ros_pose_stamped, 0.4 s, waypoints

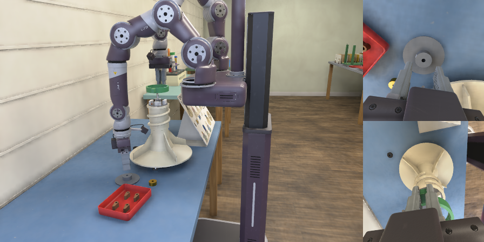R 282 -33 348, 1 0 -100, -100 -7 -1, 13. L 348 244 69, -1 -1 -100, 49 -87 0, 42. Base. Camera -159 1135 548, 28 -92 -29, -96 -28 -4
right_pose: {position: {x: 0.2821, y: -0.0334, z: 0.3480}, orientation: {x: -0.733, y: 0.681, z: -0.005, w: 0.002}}
right_gripper: {position: 0.0130}
left_pose: {position: {x: 0.3479, y: 0.2441, z: 0.0693}, orientation: {x: 0.967, y: 0.253, z: -0.006, w: 0.001}}
left_gripper: {position: 0.0419}
base: {forward: 0.0000, left: 0.0000, turn_left: 0.000}

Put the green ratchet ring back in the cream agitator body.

right_pose: {position: {x: 0.2813, y: -0.0278, z: 0.3131}, orientation: {x: -0.731, y: 0.683, z: -0.001, w: 0.006}}
right_gripper: {position: 0.0000}
left_pose: {position: {x: 0.3477, y: 0.2448, z: 0.0429}, orientation: {x: 0.967, y: 0.256, z: -0.003, w: 0.002}}
base: {forward: 0.0003, left: -0.0003, turn_left: 0.000}
